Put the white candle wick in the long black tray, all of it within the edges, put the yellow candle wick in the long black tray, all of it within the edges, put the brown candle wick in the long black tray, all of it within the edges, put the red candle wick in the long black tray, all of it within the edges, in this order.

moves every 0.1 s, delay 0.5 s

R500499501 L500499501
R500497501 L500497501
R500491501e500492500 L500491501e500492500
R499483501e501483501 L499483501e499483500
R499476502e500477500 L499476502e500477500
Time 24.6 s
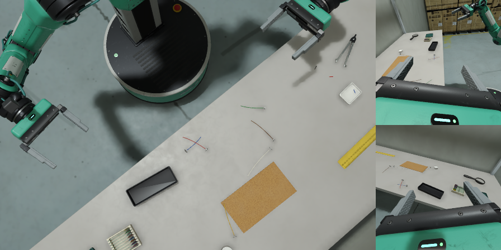C583 R427695259575525439447468421110e361751348 L563696329427520434440527575110e582752426

R499472502e497475495 L499472502e503476498
R500474501e498477495 L500474501e502477498
R501476501e499478498 L500477501e501478499
R500478501e500479500 L500479501e500479500
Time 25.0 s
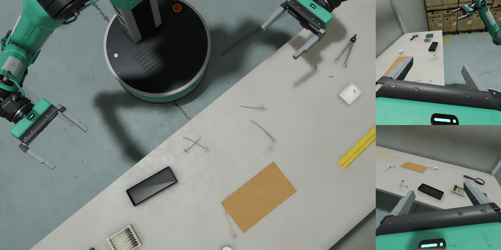C583 R427692259575525439447468421110e360748348 L563692329427520434440527575110e582749426

R500478502e500479500 L500479501e500479500
R500479501e500479500 L500478501e500479500
R500480501e501480501 L500479501e499480500
R499484501e503482505 L500484502e496482503
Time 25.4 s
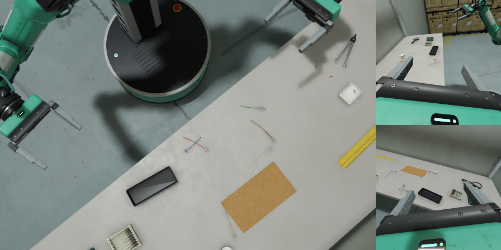C583 R427681259575525439447469421110e360738347 L563681329427520435440527575110e583739425

Re503490505 Le496490503
hold
R500499501
hold
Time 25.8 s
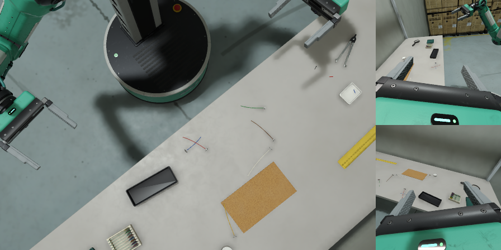C583 R427673259575525439447468421110e360731347 L563673329427520434440527575110e583732425

hold
R517506503501496500460 L499498501
R536515503502491501460
R548520503503488501460
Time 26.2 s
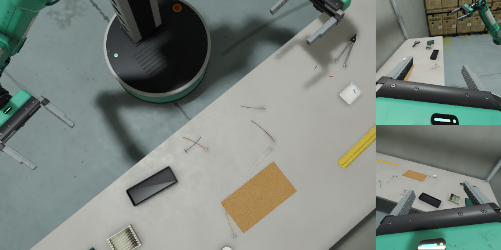C583 R427671259575525439447469421110e361726348 L563671330427520434440527575110e582727426

R551521503504487501462
R551522504505487502500
R551522504505486502500
R552523504504485502500
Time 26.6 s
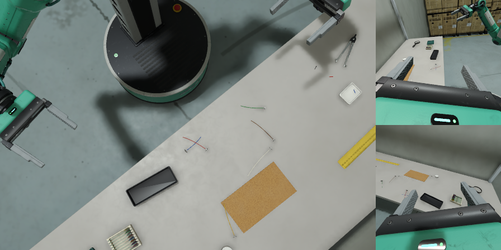C583 R434674259579526444452470418076e361727346 L563671330427520434440527575110e582727426

R552523503504485502500
R551522503504485503500
R551522504504484504500
R551522504504484504500
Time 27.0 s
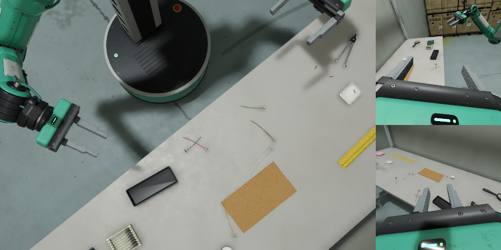C583 R454682260586531460467474409038e362726338 L563671329427520434440527575110e582727426

R550522503504484504500
R550521503503484504500e537501462
R550521503503484504500e544504466
R551521503503485504500
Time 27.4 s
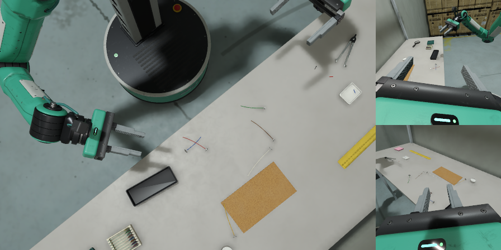C583 R479693261592537484492479403038e368724319 L563671329427521434440527575110e582727426

R550522503503485504500
R550522503502485505500
R550521502502485505500
R550520502501485505500
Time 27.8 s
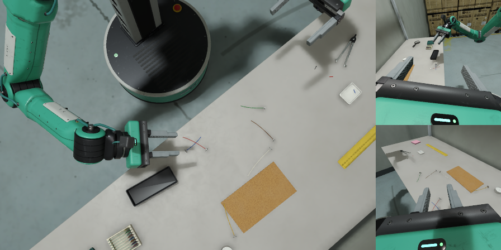C583 R498702262591542505513484402038e377723306 L563671329427521434440527575110e582727426

R549521502501485505500e559496483
R549521503501486504500
R549521503500487504500
R549521502500487505500
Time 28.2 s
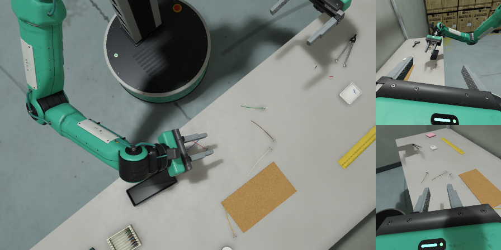C583 R519711262584547526535489407038e398724294 L563671329427521434440527575110e582727426

R548522502500487505500
R546525502499488504500
R541529501499489504500
R532529501499492503500
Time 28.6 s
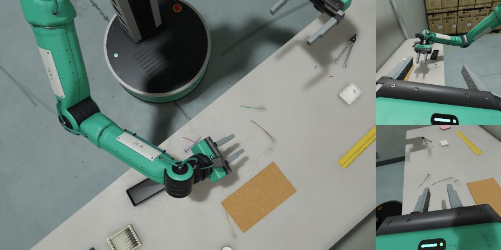C583 R543722263572551547557495418038e428721285 L563671329427520434440527575110e582727426

R522526501499495502500
R510516501
R502505500
hold
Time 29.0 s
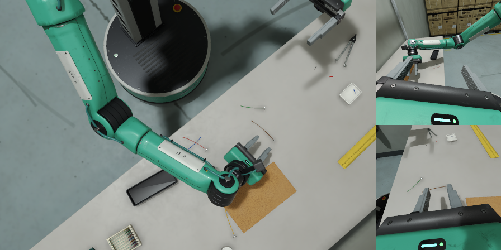C583 R563733264558555559572499430038e453712283 L563671330427520434440527575110e582727426

hold
hold
hold
R498498501
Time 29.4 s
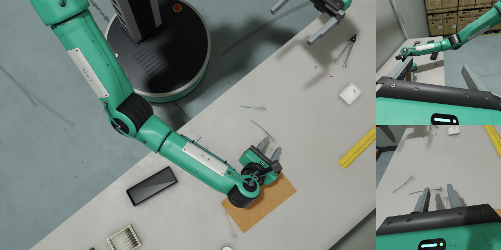C583 R569741265554557562575500434038e462708284 L563671330427520434440527575110e582727426

hold
hold
hold
hold
Re500493495
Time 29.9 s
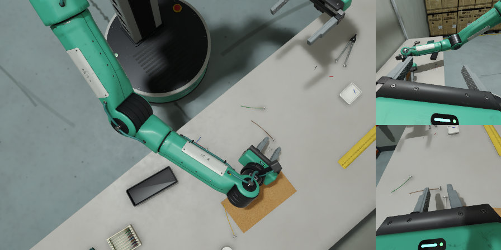C583 R569741264555557561575500434038e462708284 L563671330427520434440527575110e582727426

Re496487488
Re493484484
R498499500e494483484
Re495481484
Re497480485
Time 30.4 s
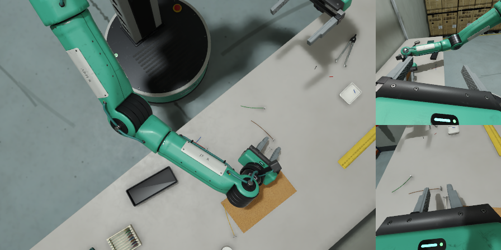C583 R569741265555557562575500434038e461708283 L563671330427520434440527575110e582727426

Re499480486
R499499501e500480488
Re501480489
R498499501e503480490
